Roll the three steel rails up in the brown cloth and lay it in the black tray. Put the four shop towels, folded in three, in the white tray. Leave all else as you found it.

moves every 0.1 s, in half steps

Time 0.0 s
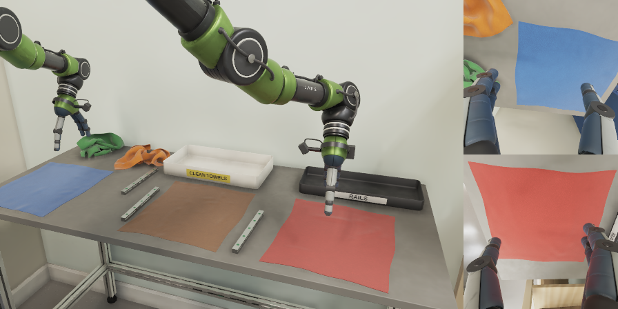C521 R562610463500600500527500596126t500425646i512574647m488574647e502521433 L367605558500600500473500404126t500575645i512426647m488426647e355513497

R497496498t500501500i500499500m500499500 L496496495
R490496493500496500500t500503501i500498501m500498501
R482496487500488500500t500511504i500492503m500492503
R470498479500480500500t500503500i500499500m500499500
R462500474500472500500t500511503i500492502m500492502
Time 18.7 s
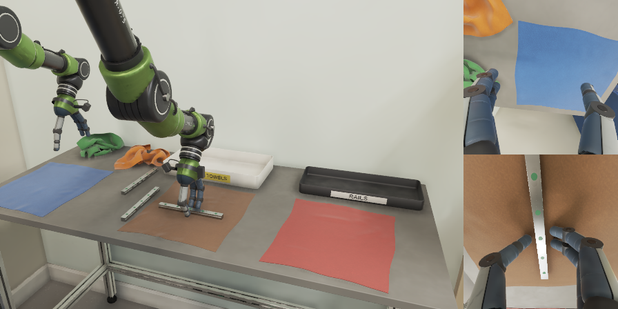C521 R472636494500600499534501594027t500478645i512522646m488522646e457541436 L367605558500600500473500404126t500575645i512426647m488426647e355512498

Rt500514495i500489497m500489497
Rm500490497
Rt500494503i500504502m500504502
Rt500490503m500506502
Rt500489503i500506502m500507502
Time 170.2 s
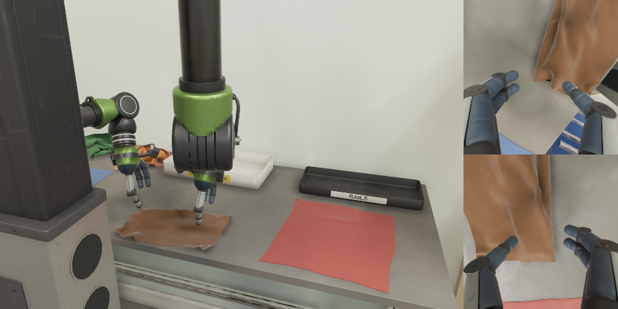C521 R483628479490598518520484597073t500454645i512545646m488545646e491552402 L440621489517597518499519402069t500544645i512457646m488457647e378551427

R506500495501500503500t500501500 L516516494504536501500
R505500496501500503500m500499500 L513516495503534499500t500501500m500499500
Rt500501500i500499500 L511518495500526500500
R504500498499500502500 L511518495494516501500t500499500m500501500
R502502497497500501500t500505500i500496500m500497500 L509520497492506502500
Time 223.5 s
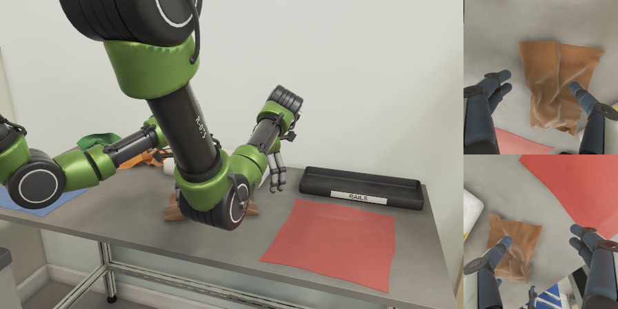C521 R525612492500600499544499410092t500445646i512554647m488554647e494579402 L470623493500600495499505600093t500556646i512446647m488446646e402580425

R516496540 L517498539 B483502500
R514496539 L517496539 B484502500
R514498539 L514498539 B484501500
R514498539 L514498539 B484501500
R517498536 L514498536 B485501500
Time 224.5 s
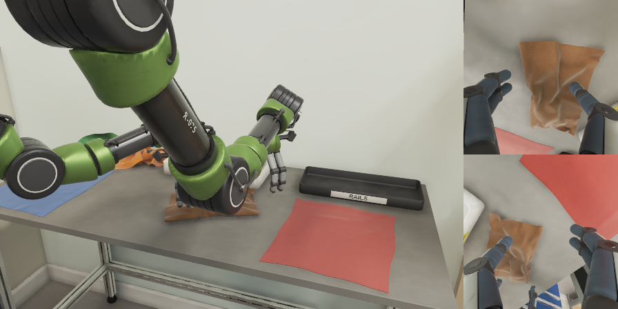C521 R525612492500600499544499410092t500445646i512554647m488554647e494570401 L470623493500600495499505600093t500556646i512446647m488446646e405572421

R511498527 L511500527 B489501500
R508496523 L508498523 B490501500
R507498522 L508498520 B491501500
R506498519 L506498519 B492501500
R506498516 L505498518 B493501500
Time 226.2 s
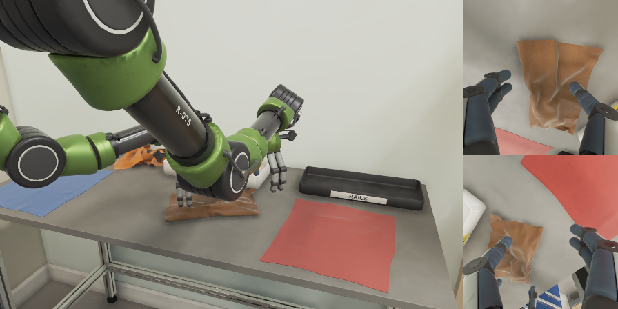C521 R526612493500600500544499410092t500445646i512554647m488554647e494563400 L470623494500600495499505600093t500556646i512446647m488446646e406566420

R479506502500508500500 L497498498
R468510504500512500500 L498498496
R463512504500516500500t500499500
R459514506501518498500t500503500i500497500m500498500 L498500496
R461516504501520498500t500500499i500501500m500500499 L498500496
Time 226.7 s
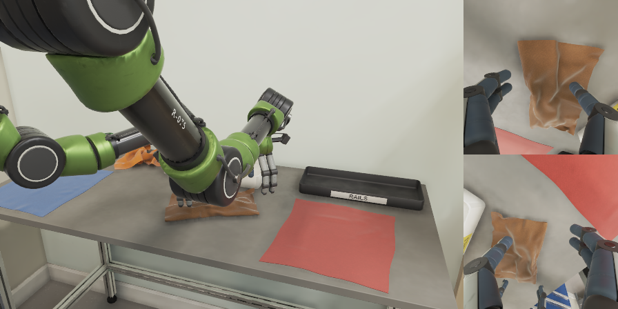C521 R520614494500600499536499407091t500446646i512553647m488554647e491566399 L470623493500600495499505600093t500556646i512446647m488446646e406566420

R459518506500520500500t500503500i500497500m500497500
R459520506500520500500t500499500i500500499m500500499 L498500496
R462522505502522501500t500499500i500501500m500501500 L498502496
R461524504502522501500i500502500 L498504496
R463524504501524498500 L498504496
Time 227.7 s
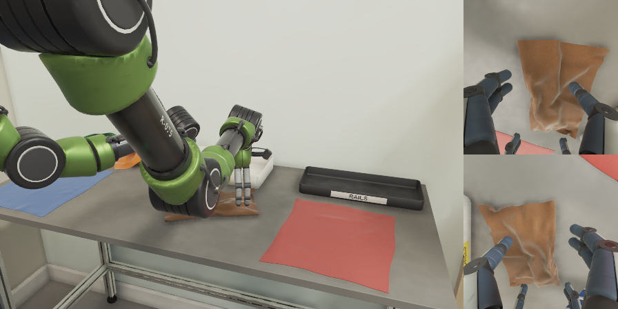C521 R507625496500600498508498400089t500447646i512553647m488552646e482570397 L470626493500600495499505600092t500555646i512446646m488446646e406566419

R480530501496516499500t500504500i500496500m500496500 L498518499t500499500
R486528500496514499500t500499500i500500499m500501500 L497518498
R491524499i500500499 L497518498
R496522499t500499500i500501500 L497516498i500501500m500501500
R497518498 L498516499
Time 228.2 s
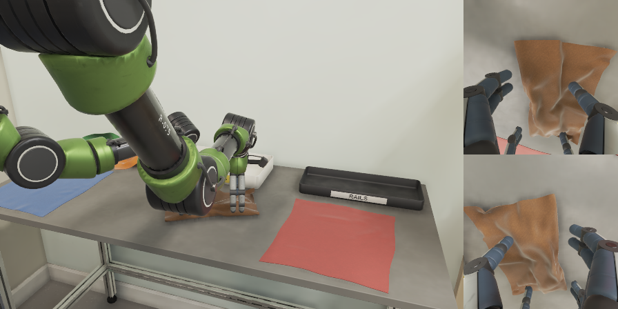C521 R505630496500600496501496400089t500446646i512553646m488552647e481570397 L470630493500600495499505600090t500554646i512447646m488447646e406566419

R498518499 L498516499
R498516499 L498514499
R498514499i500499500m500499500 L498514499i500501500m500501500
R498512499 L497512498t500499500
R497510498 L497512498
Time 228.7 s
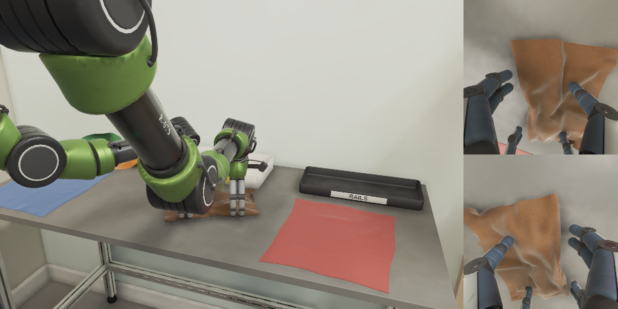C521 R505633496500600496501496400089t500446646i512552646m488552646e481569398 L470633493500600495499505600089t500554646i512448646m488448646e407566420

R498508499 L497510498
R498506499 L498510499
L498506499
hold
R498500496
hold
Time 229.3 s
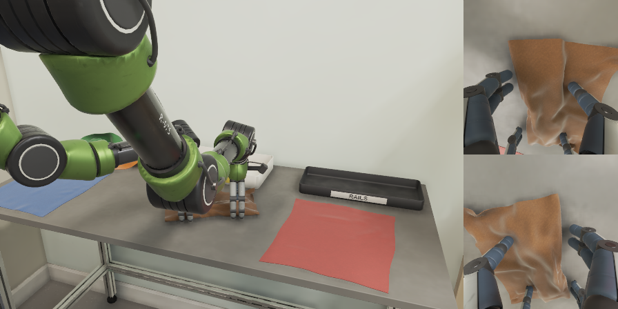C521 R505635496500600496501496400089t500446646i512552646m488552646e481569398 L470635493500600495499505600088t500554646i512448646m488448646e407565420

hold
hold
Rt500503500i500498500m500498500 Li500501500m500501500
Rt500506500i500494500m500495500 Lt500495500i500505500m500505500
Rt500502500i500498500m500498500 Lt500498500i500502500m500502500
L498498499t500493500i500506500m500506500
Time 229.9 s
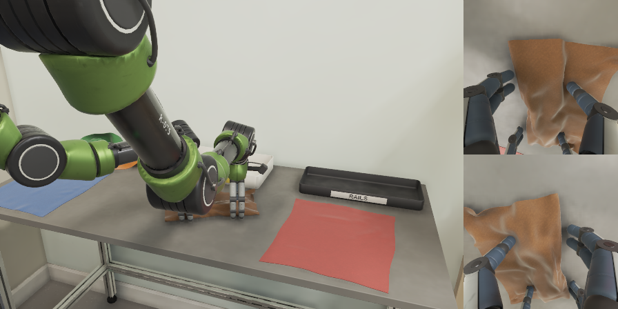C521 R505635496500600496501496400082t500450646i512549646m488549646e481569398 L470635493500600495499505600082t500550646i512451646m488451646e407565420

Rt500500499i500499500m500499500 Lt500499500i500501500m500501500
R498498496t500501500i500499500 Lt500499500
L497500501
R499498494t500503500i500498500m500498500 Lt500497500i500503500m500503500
Rt500510500i500492500m500493500 Lt500492500i500507500m500507500
Rt500503500i500497500m500497500 L497498501t500487499i500510500m500510500
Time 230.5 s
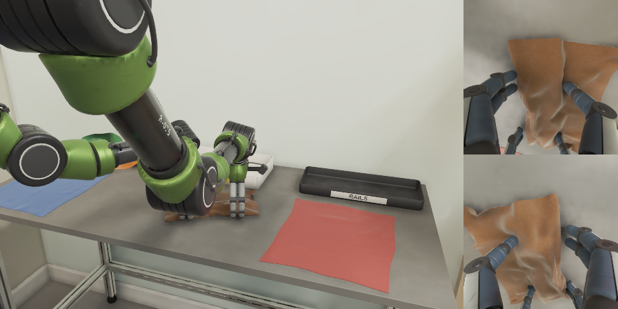C521 R505635496500600496501496400072t500455646i512544646m488545646e481570397 L470635493500600495499505600070t500544646i512456646m488457646e407565420

Rt500499500i500500501m500500501 Lt500489499i500509500m500509500
Rt500499500i500501500m500500501 Li500506500m500506500
R498498496m500499500 Lt500499500i500501500m500502500
Rt500501500i500499500 L498500499t500506500i500496500m500496500
Lt500509501i500493500m500493500
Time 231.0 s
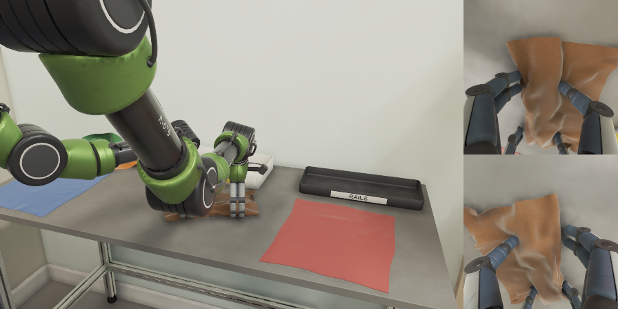C521 R505635495500600496501496400073t500454646i512545647m488544647e481570397 L470635493500600495499505600058t500537645i512462646m488462646e407565420

hold
Lm500496500
Lt500502500
hold
Lt500499500i500501500m500501500
Rt500506500i500496500m500496500 Lt500494500i500505500m500505500
R498498496t500502500i500498500m500499500 L497498501t500488499i500509500m500509500
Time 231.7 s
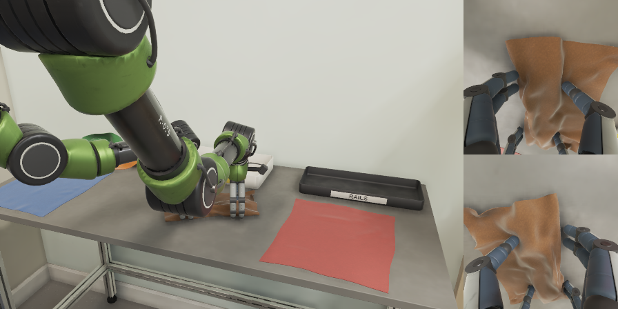C521 R505635495500600496501496400069t500457646i512543647m488542647e481570397 L471635493500600495499505600066t500542646i512459646m488459646e407565420

Rt500508499i500494499m500494499 Lt500485498i500511499m500512499
Rt500501500i500500499m500500499 Lt500490498m500508499
Rt500504500i500497500m500497500 Lt500498500i500503500m500502500
R498500496t500498500i500500501m500501500 Lt500506501i500496501m500495501
Lt500509501i500493501m500492501
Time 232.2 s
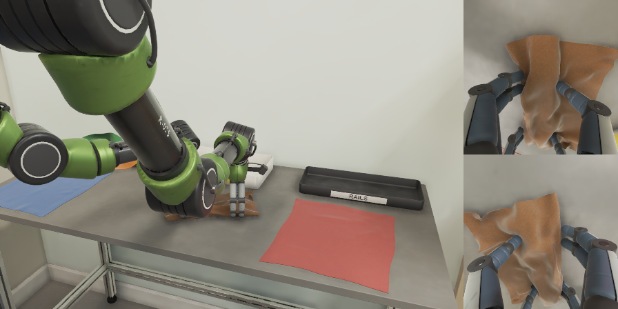C521 R505635495500600496501496400063t500459645i512540647m488540646e481570397 L470635494500600495499505600053t500535645i512465646m488465646e407565421

Rt500498500 Lt500508501
R499498497 Li500496500
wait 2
Lt500499500i500501500m500501500
Rt500506499i500496499m500496500 L497498501t500494499i500505500m500505500
R498498496t500502500i500498499m500498500 Lt500488498i500509499m500509499
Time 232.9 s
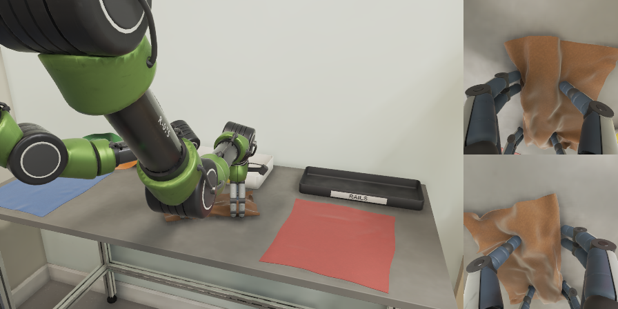C521 R506635495500600496501496400061t500461645i512539647m488539646e481570397 L470635494500600495499505600058t500538645i512462647m488462647e407565421

Rt500508499i500494499m500494500 Lt500485497i500512498m500512498
Rt500499500i500501500m500500501 Lt500490499i500509499m500509499
Rt500498501 L498498499t500495500
Rt500499501i500500501m500500501 Lt500496500i500505500m500504500
Rm500499500 Lt500499500i500503500m500502500
Lt500503500i500499500m500498500
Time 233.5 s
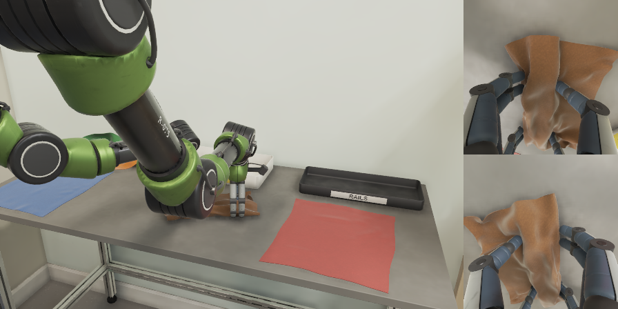C521 R505635495500600496501496400058t500462646i512537647m488537647e481570396 L470635494500600495499505600047t500531645i512467646m488468646e407564421

Rt500501500i500499500 Lt500506501i500497501m500496501
Lt500506501i500496501m500495501
R498500496t500501500 Li500497500m500497500
L498498499
hold
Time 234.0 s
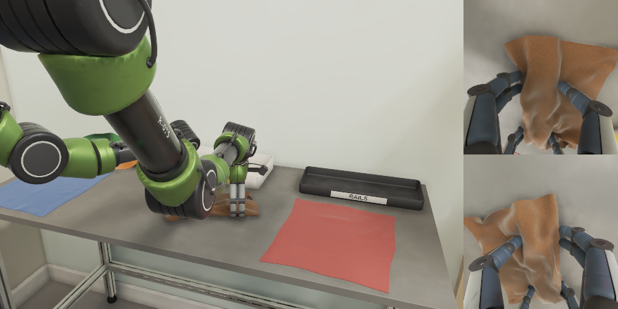C521 R505635495500600496501496400057t500462646i512536647m488537647e481571396 L470635494500600495499505600057t500537646i512464647m488464646e407564421

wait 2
R498502499 L498500499
R498506499 L497506498
R499510497t500501500 L497510498
R498512496 L497514498
R498512496t500501500 L497516498
L497514498
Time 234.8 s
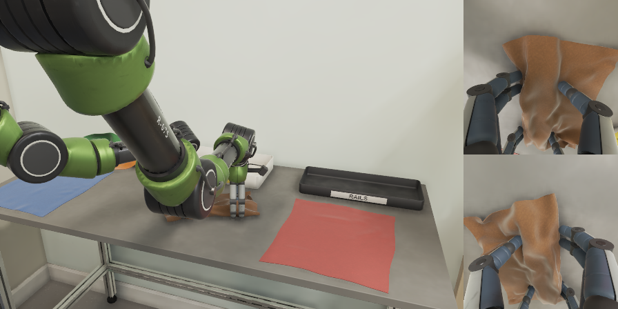C521 R505635495500600497501497400057t500462645i512536647m488537647e481570396 L471635494501600497499503600056t500537645i512463647m488464646e408564421

R498514496
hold
Rt500503500i500497499m500497499 Lt500498500i500502500m500502500
R499514494t500508499i500493499m500493499 Lt500493499i500506499m500506499
Rt500514498i500489498m500489498 Lt500489499i500509499m500509499
R499514494t500512499 Lt500490499
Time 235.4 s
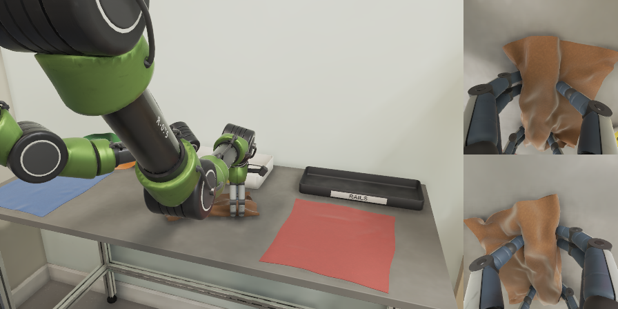C521 R505636495500600498501498400047t500467644i512531646m488532646e481571396 L471636495501600497499503600047t500532644i512467646m488468646e408564421

Ri500494499m500493499 Lt500491499i500508499m500507499
Rt500506500i500496500m500496500 Lt500494500i500506500m500505500
L496512495t500495500i500505500
Lm500504500
Rt500511499i500492499m500492499 Lt500491499i500508499m500507499
Rt500518496i500487497m500486497 Lt500486498i500512498m500512498
Rt500527492i500479495m500479495 Lt500478494i500518496m500518496
Rt500529490i500477494m500477494 Lt500473491i500522494m500522494
Rt500531489i500476493m500475493 Lt500470489i500525493m500525493
Ri500475493 Lt500470489i500526493
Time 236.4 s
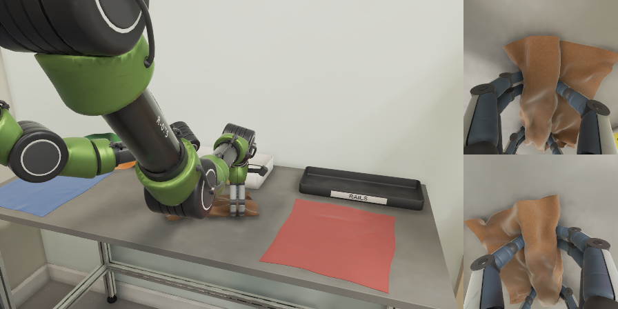C521 R505636495500600498501498400045t500469644i512531646m488531646e481570397 L471636495501600497499503600045t500530644i512468646m488469646e408564421

R497514493t500531489
hold
Lt500470489
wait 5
L496514495
hold
hold
hold
R497512493 L496510495
R497504493e501486503 L497502493e503486502
R497496493e501480503 L496496495e503480502
R497494493e501478503 L496494495e503478502
hold
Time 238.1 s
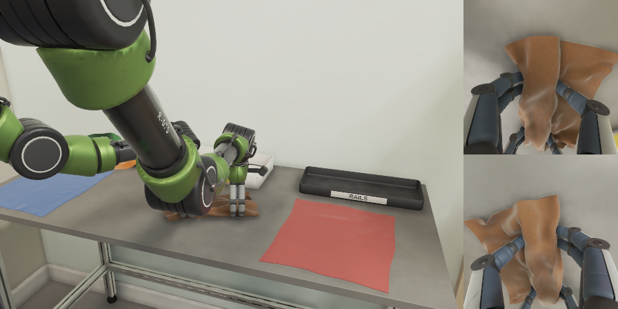C521 R505635495500600497501497400045t500469644i512531646m488531646e481569396 L471636494500600496500504600044t500530644i512469646m488469646e408562421

Li500525492m500526492
hold
R499496497
Ri500475492
hold
Li500526492
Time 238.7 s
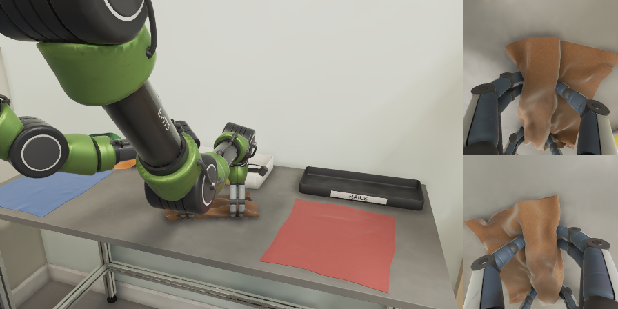C521 R505635494500600496501496400045t500469644i512531646m488532646e481568396 L470635494500600495499505600043t500529644i512469646m488469646e408561421

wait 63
R499492497 L497492498
R499486497e503484507 L497484498e505484503
R499482497e503480507 L497480498e505480503
R498482499 Lm500526492
L497488498
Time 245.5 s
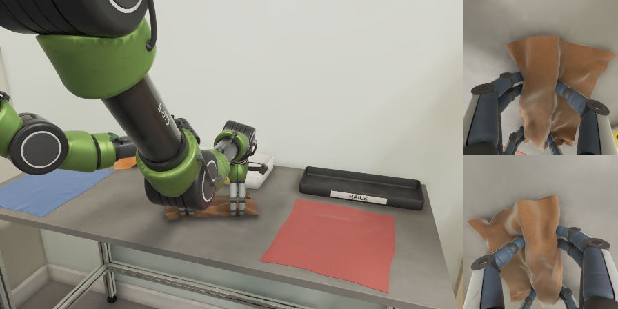C521 R505634494500600496501496400044t500469644i512530646m488532646e481566396 L471634494500600495500505600043t500529644i512469646m488469646e408560421

hold
Rm500474492
hold
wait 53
R499486497e503486507 L497488498e504486505
R499472497e503472507 L497472498e504470505
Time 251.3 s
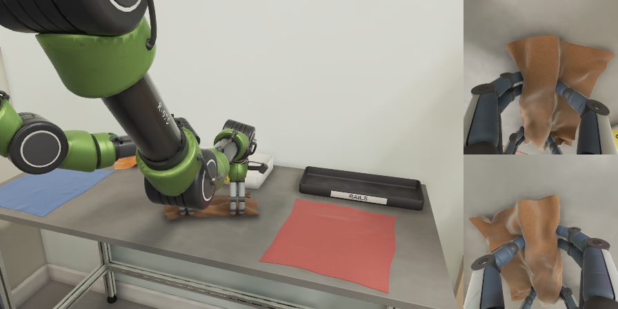C521 R505633494500600496501496400044t500469644i512530646m488532646e481566396 L471633494500600495499505600043t500529644i512469646m488469646e408559421

R499452497e501454506 L497452498e504454505
R498436496e501444506 L497436498e502442504
R498426496e501438506 L497430498t500470488e502438504
R497430498e501436506 L495434497e504436505
R498444499e502440508 L497444498e505438506
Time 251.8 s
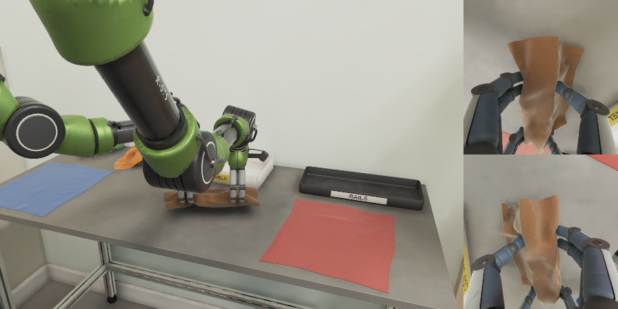C521 R506623494500600496501496400044t500469644i512530646m488532646e481557396 L471623494500600495500505600043t500529644i512469646m488469646e407551421

Lt500470489
hold
hold
hold
hold
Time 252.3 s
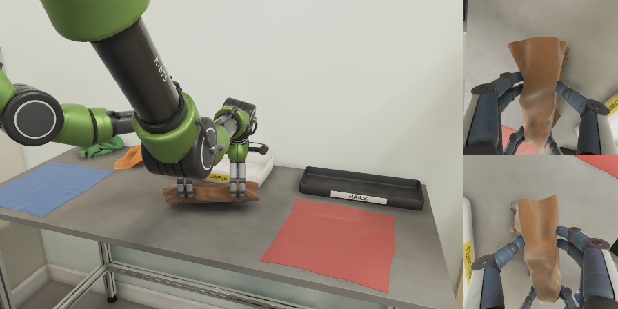C521 R506620495500600496501496400044t500470644i512530646m488532646e481552396 L471620494500600495499505600043t500529644i512469646m488469646e408546421

hold
hold
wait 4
B501499498
B503498497
B504497496
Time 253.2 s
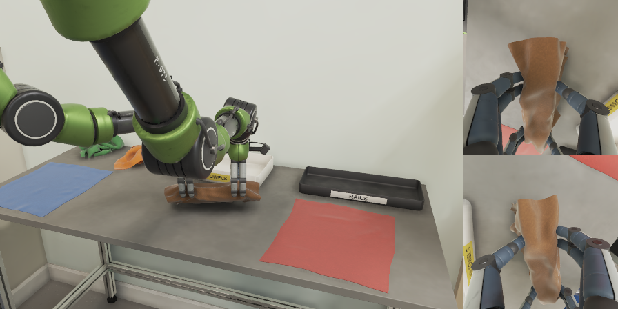C521 R507619494500600496500496400044t500470644i512530646m488532646e482552396 L472619494500600495500505600043t500529644i512469646m488469646e409546421

B505497495
B506496494
B507495493
B507495492
R498494496 B508495491
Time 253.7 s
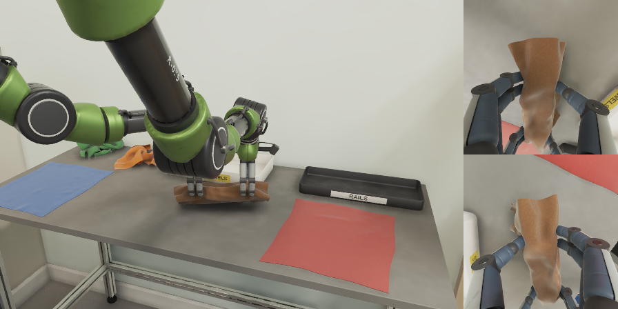C521 R513620494500600496498496400044t500470644i512530646m488532646e486552397 L478620495500600495502505600043t500529644i512469646m488469646e413546424

B508494491
B509494491
B509494491
B509494490
B509493490
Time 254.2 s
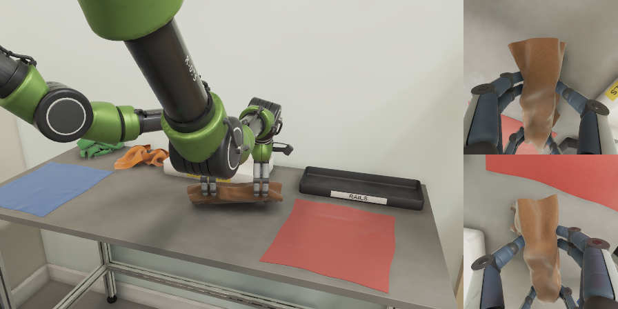C521 R523620494500600496495496400044t500470644i512530646m488532646e492552397 L488620496500600495506505600043t500529644i512469646m488469646e421546427

B509494491
B508495492
B507495492
B507495492
B506496494
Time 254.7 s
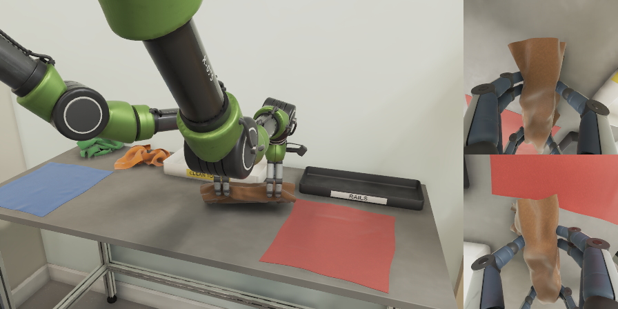C521 R532619493499600496492496400044t500470644i512531646m488532646e498552397 L497620496500600495509505600043t500529644i512469646m488469646e427546429

B505497495
B504497496
B503498496
hold
hold
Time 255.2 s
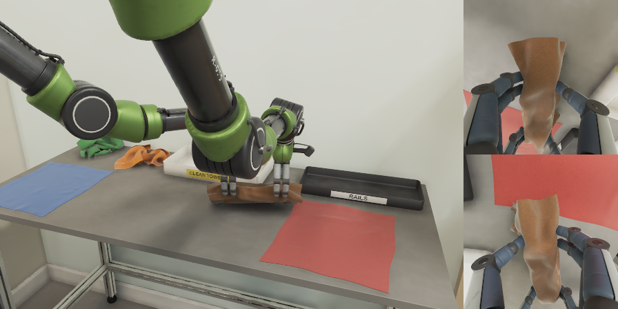C521 R536620493499600496490496401044t500470644i512531646m488532646e500552397 L501620496500600495510505599043t500529644i512469646m488469646e430546430

B501499499
B502498498
B503498497
B504497496
B505496495
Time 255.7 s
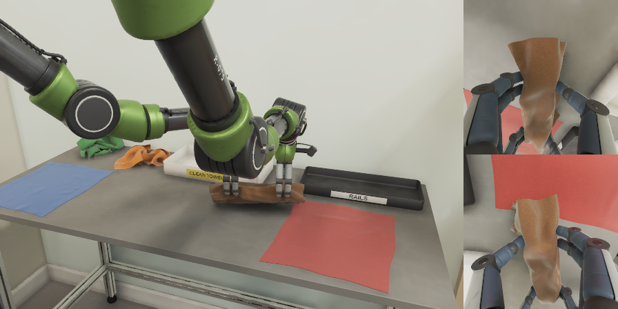C521 R538619492499600496490496401044t500470644i512531646m488532646e502552398 L503620496500600495511505599043t500529644i512469646m488469646e432546431

B506496494
B507496493
B508495492
B508494491
B508494490
